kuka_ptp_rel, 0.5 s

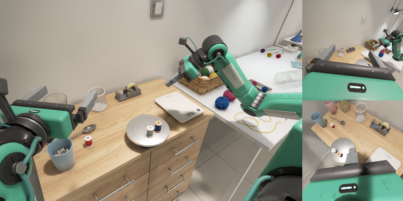R joints 50 23 -35 119 -126 93 12, 581 -50 225, 44 52 -73, 77 -64 0, 0. L joints 15 35 28 130 -94 71 -15, 511 333 346, 74 -67 -7, -67 -74 1, 110. Torso joints 591. Camera 124 394 588, 64 -50 -58, -59 -81 5

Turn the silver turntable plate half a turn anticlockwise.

R: PTP_REL {A1 6.26, A2 -4.43, A3 -17.32, A4 -11.22, A5 -4.22, A6 6.00, A7 3.90}
R: GRIP(0.2)
L: PTP_REL {A1 0.08, A2 0.06, A3 -0.01, A4 0.06, A5 -0.01, A6 0.02, A7 0.13}
